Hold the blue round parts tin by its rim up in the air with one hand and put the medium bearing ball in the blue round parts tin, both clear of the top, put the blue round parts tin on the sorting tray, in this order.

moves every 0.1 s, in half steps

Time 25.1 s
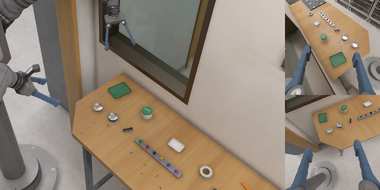C548 R423781500556573538554503416124e363767402 L494785584523566428404525491124e416699595

hold
L502502496
L506512483502500504500e508512477
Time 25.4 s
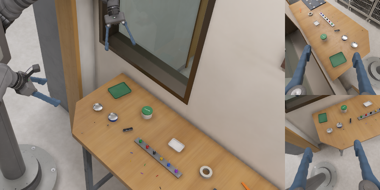C548 R423781500556573538554503416124e363767402 L494785584523565428404525491124e416699595

L516528458509502507500e519530444
L523550427513504511500e527554407
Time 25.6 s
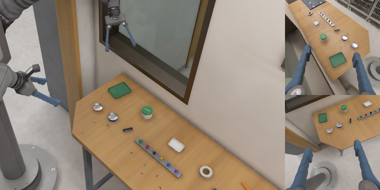C548 R423781500556573538554503416124e363767402 L495786582522567429403523492124e417701592

L524568395515508515500e530574378
L516580374515510515500e525588369
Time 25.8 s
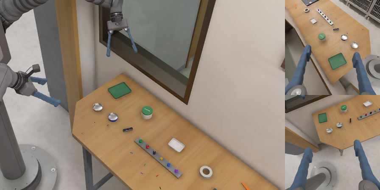C548 R423781500556573538554503416124e363767402 L497791574519571432402520494124e420706583

L505582367512510515500e516588376
L497570386509510511500e506574401
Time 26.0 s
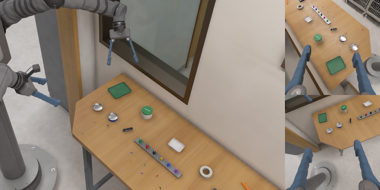C548 R423781500556573538554503416124e363767402 L498798564513574434401516498124e422713573

L494546422505506508500e502550436
L496524460
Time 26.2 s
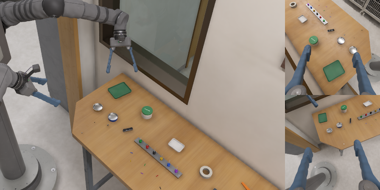C548 R423781500556573538554503416124e363767402 L497802556509576435401513501124e422718566

hold
hold
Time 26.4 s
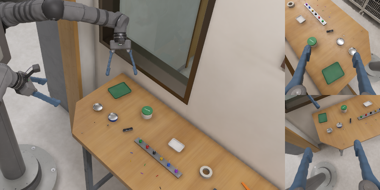C548 R423781500556573538554503416124e363767402 L497803554509576436401512501124e422719565

L500500500500500500500
hold
R502502500500500500460 L500502500500500500460
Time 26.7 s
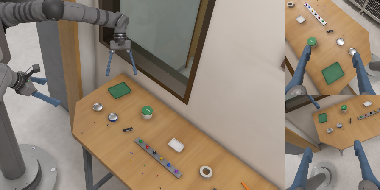C548 R423781500556573538554503416124e363767402 L497804554509576436401512501124e422720565

R510522497497502508460 L501514490500504502460
R522548496492504517460 L502532478498506504460
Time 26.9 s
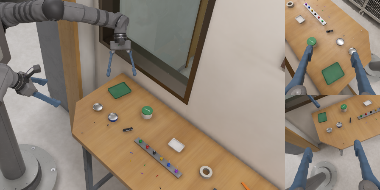C548 R424783500555575537553503415124e363767402 L497804553508576435401512502103e422720565

R533580493486506525500 L502554464497510506460
R543602492481508532500 L502570454495512509460
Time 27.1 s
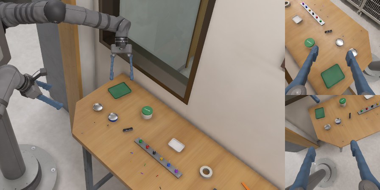C548 R427789499550580534552504415092e366768404 L497809550504576435401510505084e423723565

R547618489477508536460 L501580446495514509460
R551624489476510539460 L500586440495516509460
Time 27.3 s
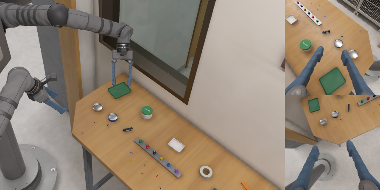C548 R431799498542586528549504413084e370769407 L497815546500575434401507509042e426728565

R551628489474512539460 L500590440495516509461
R549630489474512539460 L500588440493516509500
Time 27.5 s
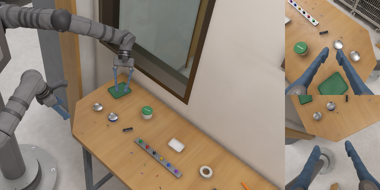C548 R435809497532592521546504411063e376770411 L497823541494574433401505514016e428735565

R547630491474512539460 L501582444493514509500e524598502
R545630492474512539472 L501572450495512509500e518594502
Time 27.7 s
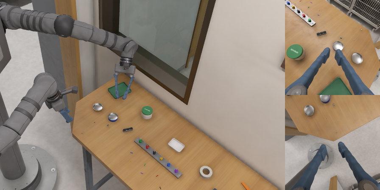C548 R439820497522597513543503410029e381771416 L497829536489572432402502518016e431742566

R543622492475514535500 L500560460497510506500e512584499
R539612492477512530500 L501546468496508504500e508570499
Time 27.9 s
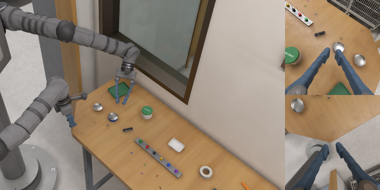C548 R442827496514599508540501409021e387772421 L497833534486572432402501520016e432750566

R531592493480510524500 L500530480e504548498
R524574496484508518500
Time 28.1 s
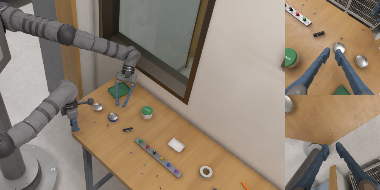C548 R445837495505600500537498407021e392774427 L497836531484571431403500522016e432755566

R514546497489506511500
R508524499
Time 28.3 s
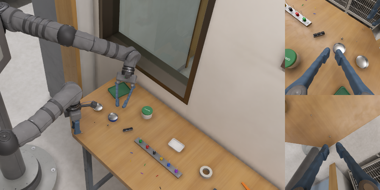C548 R446841495502600497536497407021e394775430 L497837531484571431403500522016e432756566

L500500500500500500500
hold
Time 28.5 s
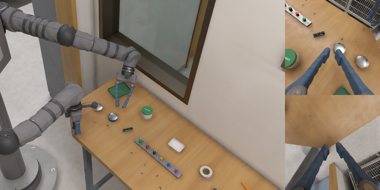C548 R447842495501600497535497407021e395775431 L497837531484571431403500522016e432756566

L500500500
hold
R504506504 L497506490
R513518511 L491514473
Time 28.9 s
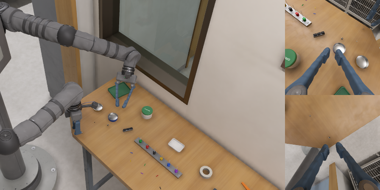C548 R447842495501600497535496407021e395775431 L497837531484571431403500522016e432756566

R522530518 L483524453
R524534520 L480528442
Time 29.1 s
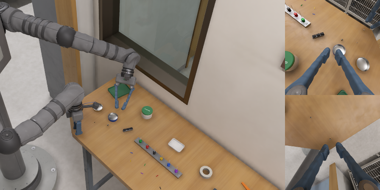C548 R448843496501600497535496407021e396776433 L496838529484571431403500522016e431756564

R520532516 L483532445
R513530511 L488532461
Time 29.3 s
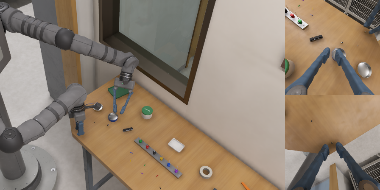C548 R450847498501600497535496407021e397778435 L494841523484571431403500522016e430758561

R507530505 L494534476
R502530502 L497536490
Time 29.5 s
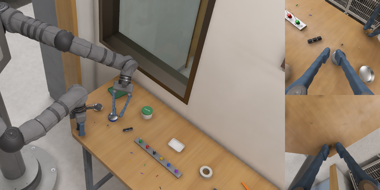C548 R451849498501600497535496407021e397779436 L494844521484571431403500522016e430760560

R500524500 L498532496
L500520500
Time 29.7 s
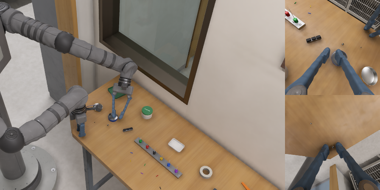C548 R451850499501600497535496407021e397780436 L493846520484571431403500522016e430762560

hold
hold
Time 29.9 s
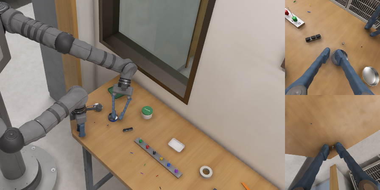C548 R451850499501600497535497407021e397780436 L493847520484571431403500522016e430762561

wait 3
R500514500498500500486 L500500500500500500484
hold
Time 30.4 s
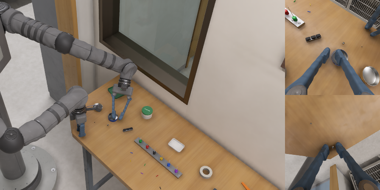C548 R451850499501600497535497407020e397780436 L493848520484571431403500522016e430762561

hold
hold
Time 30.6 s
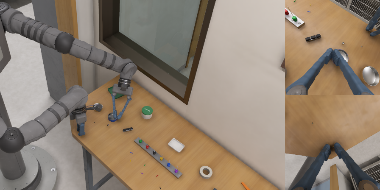C548 R451851499501600497536497407004e397780437 L493847520484571431403500522000e430762561

hold
hold
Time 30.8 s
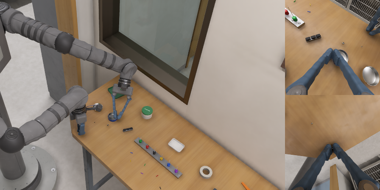C548 R451851499501600497536497407004e397780437 L493847520484571431403500522000e430762561

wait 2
R500500498498500500515
R498492502
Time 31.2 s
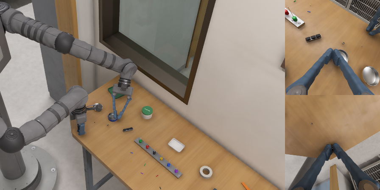C548 R451851499501600497536497407004e397780437 L493847520484571431403500522000e430762561

hold
hold
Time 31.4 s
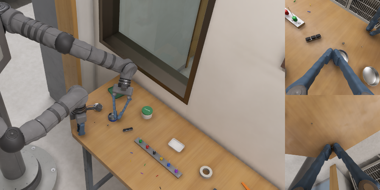C548 R451850499501600497536496407018e397780437 L493848520484571431403500522000e430762561

R498504502
R500516500
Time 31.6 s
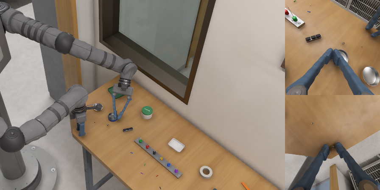C548 R451850499501600496536496407021e397780437 L493848520484571431403500522000e430762561

hold
R500516500
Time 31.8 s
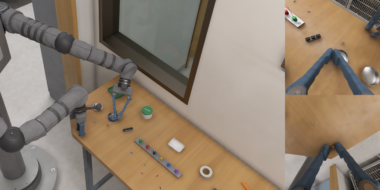C548 R450850500501600497536497407020e397780437 L493847520484571431403500522000e430762561

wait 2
R500516500498500500487
hold
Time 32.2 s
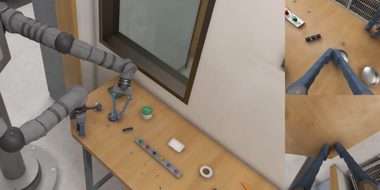C548 R450850500501600497536497407020e397780437 L493847520484571431403500522000e430762561

hold
hold
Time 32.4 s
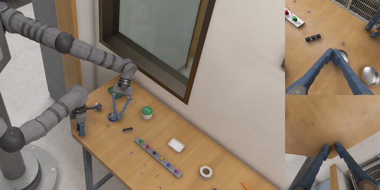C548 R450851500501600497536497407016e397780437 L493847520484571431403500522000e430762561

hold
R503512492498500498500
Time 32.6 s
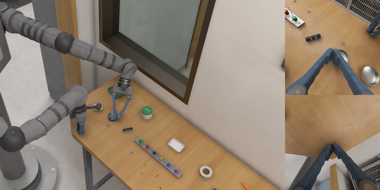C548 R450851501501600497536497407004e398780438 L493847520484571431403500522000e430762561

hold
hold
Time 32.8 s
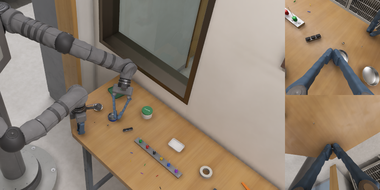C548 R450851500501600497536497407004e397780437 L493847520484571431403500522000e430762561

R499512494498500500497
R499512494498502500497
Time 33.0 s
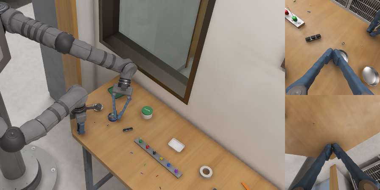C548 R450851500501600497536497407003e397780437 L493847520484571431403500522000e430762561

hold
hold
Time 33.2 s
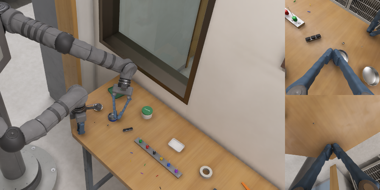C548 R450851500501600497536497407003e397780437 L493848520484571431403500522000e430762561

hold
hold
hold
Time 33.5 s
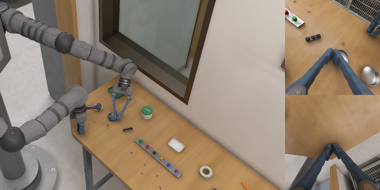C548 R450851500501600497536497407003e397780437 L493848520484571431403500522000e430762561

R498502498498500500515
R498494502
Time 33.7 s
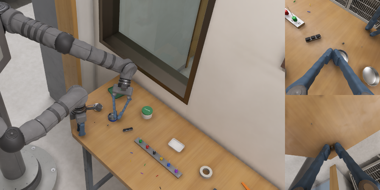C548 R451850499502600496535496406019e397780437 L493848520484571431403500522000e430762560

R493496513
hold
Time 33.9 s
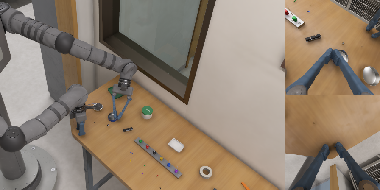C548 R450850501501600496536496407021e398780437 L493848520484571431403500522000e430762561

R498506502 L500500500
R500514498
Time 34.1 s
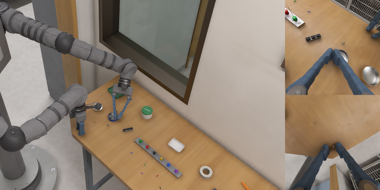C548 R450850501501600496536496407020e398780438 L493848520484571431403500522000e430762561

R500516500
hold
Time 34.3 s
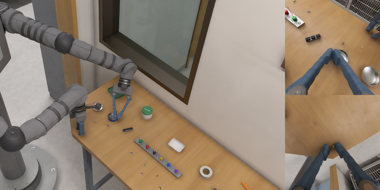C548 R450850501501600496536496407020e398780438 L493847520484571431403500522000e430762561

R500516498500500500500 L502502500
hold
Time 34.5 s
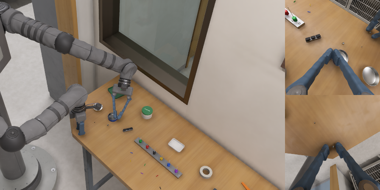C548 R450850501501600497536497407020e398780438 L493847520484571431403500522000e430762560

hold
hold
R500516498498500500487
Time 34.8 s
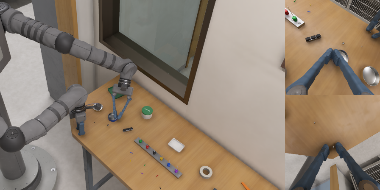C548 R450850501501600497536497407020e397780437 L493848520484571431403500522000e430763561

hold
hold
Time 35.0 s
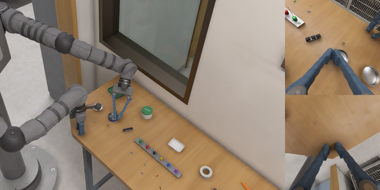C548 R450851502501600498536497407014e398780437 L493848520484571431403500522000e430763561

hold
hold
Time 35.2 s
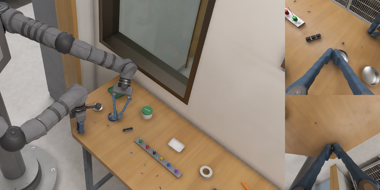C548 R450851502501600497536497407005e398780438 L493848520484571431403500522000e430763561

R501512494
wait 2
R501494494 L500490500
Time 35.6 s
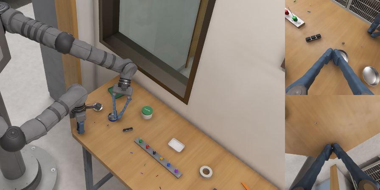C548 R450851501501600497536497407005e398780438 L493848520484571431403500522000e430763561

R504476496500500498500 L500480500500498500500
R508450501501500494500 L502464502
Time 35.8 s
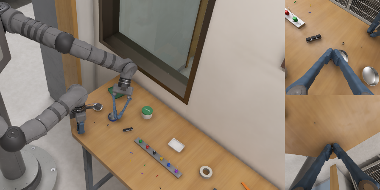C548 R450851501501600497536496407005e398780437 L493847520484571431403500522000e430761560

R513422513505498489500e501470490 L500456504500496500500
R524402522508498483500 L505444512500494500500
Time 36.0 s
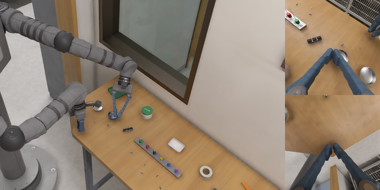C548 R451847501503600497536496407005e398777437 L494844520485571431402500521000e429759559

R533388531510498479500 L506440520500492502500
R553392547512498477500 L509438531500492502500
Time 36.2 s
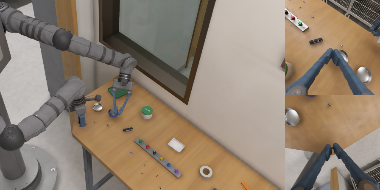C548 R453839503508600500536497407005e398774436 L494840521486571431402500520000e429755558

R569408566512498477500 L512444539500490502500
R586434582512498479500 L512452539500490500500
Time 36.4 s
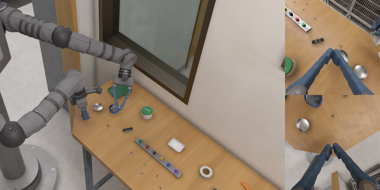C548 R458828508516599504536498407005e400771438 L495834524488571430401500516000e428751558

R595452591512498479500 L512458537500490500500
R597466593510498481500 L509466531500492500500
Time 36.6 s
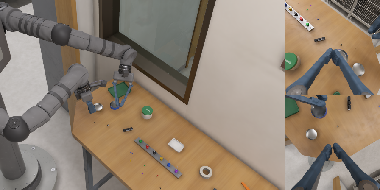C548 R466824515521597507537498407005e403769444 L496830528491571430401500513000e428748559

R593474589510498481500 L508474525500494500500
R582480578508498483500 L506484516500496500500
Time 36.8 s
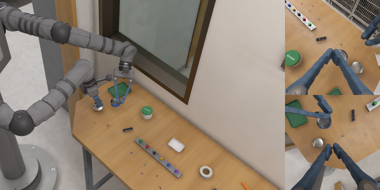C548 R474821522526596509537499407005e406769451 L497828530492571430401500511000e428746559

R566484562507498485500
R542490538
